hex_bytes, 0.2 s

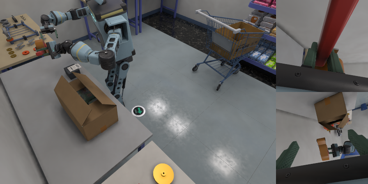R -802 765 1391, 36 42 -83, 92 1 40, 110. L -667 640 968, -98 15 -9, -17 -90 39, 22. Base. Camera 1098, -1 73 68, 100 1 0

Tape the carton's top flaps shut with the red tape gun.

800800800800800800000800800800800800800FFF7E5836816
